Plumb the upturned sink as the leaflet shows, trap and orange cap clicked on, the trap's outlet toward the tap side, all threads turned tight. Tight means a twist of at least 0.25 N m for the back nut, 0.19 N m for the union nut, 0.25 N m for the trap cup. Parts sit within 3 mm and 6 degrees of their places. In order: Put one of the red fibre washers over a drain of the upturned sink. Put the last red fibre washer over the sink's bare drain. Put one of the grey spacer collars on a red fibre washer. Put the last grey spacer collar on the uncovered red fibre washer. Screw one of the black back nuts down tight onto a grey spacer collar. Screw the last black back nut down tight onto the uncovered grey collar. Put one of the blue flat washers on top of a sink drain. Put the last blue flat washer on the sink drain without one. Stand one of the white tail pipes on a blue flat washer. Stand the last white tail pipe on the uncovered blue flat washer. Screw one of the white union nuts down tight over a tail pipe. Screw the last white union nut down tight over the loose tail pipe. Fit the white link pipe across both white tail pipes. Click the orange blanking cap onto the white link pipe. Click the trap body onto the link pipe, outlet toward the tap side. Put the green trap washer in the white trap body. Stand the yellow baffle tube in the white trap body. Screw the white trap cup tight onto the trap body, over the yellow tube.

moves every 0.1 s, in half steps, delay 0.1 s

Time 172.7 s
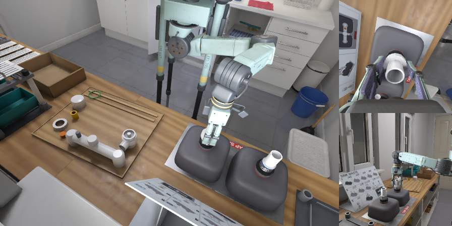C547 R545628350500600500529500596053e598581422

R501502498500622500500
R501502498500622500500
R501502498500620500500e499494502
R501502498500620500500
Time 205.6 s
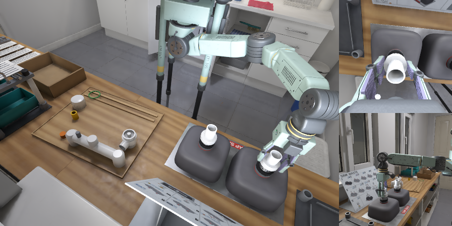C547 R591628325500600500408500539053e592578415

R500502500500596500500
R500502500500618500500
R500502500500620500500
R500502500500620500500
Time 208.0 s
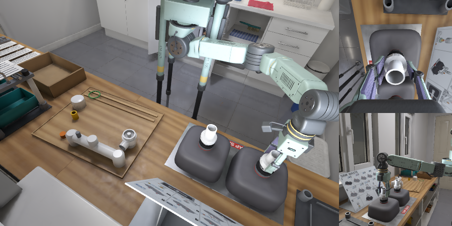C547 R591629325500600500443500418053e593586413

R497500500500610500500
R497500500500570500500
R500500500500526500500
hold
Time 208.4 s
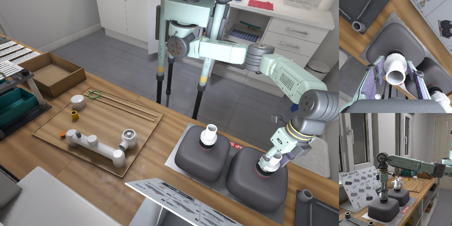C547 R591629325500600500403500477053e594587413

hold
R499500502500500500511
hold
R500500500
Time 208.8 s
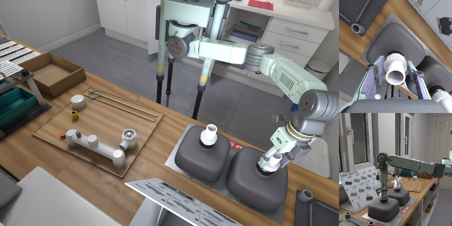C547 R591629325500600500402500479058e594587413

hold
R500500500500492500500
R500500500500454500500
R500500500500416500500
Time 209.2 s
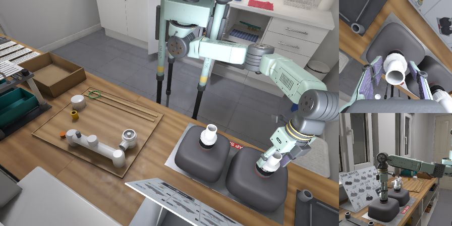C547 R591629325500600500403500477064e594587413

R500500500500396500500
R500500500500390500500
R500500500500392500500
R500500500499392502500
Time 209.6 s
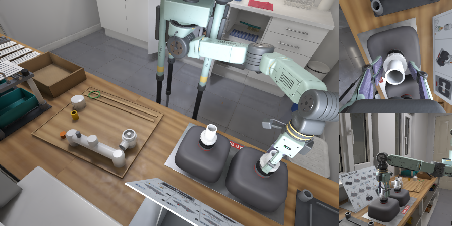C547 R591629325500600500441500419064e593586413

R500500500499390502500
R501500498500392500500
R500500500500392500500
R500500500500390500500e500500500
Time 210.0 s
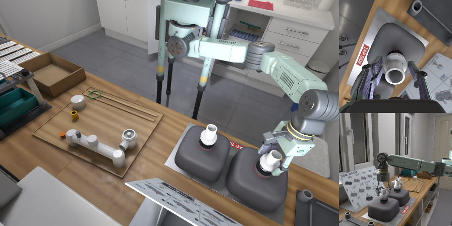C547 R591629325500600500516500401064e593585414

R502500501500390500500
R500500500500390500500
R500500500500390500500
R500500500500392500500
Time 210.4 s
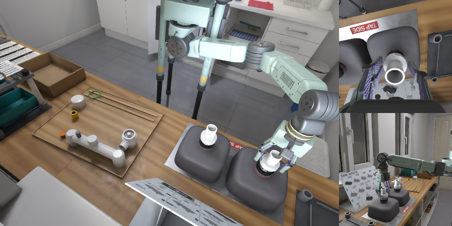C547 R591629325500600500583500444064e593585414

R500500500500390500500
R500500500500390500500
R500500500500390500500
R500500500500390500500
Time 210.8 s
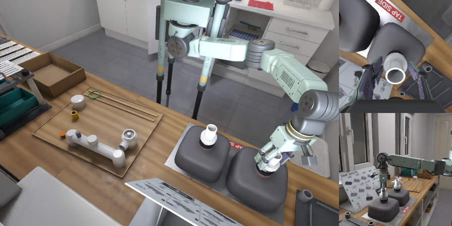C547 R591629325500600500598500520064e593583414

R500500500500392500500
R500500500500390500500
R500500500500390500500
R500500500500398500480
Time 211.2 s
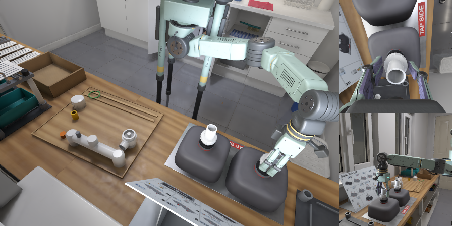C547 R591629325500600500545500590064e592581414

R500498500500436500500
R500498500500478500500
R500500500500496500500
hold
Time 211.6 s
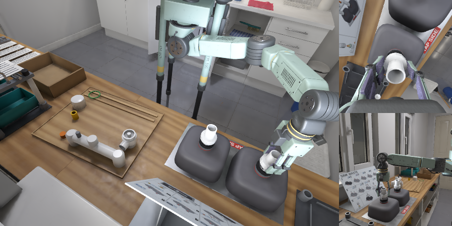C547 R591629325500600500507500600054e592580414

hold
hold
hold
R498502499499508502500
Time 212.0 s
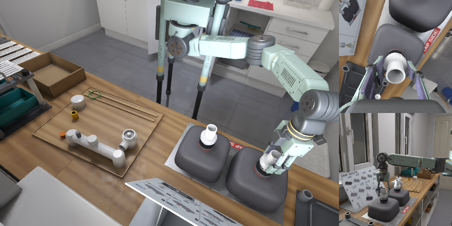C547 R591628325500600501506499600054e592580414

R498502499499546502500
R498502499500588500500
R498502499499606502500
R498502499499610502500
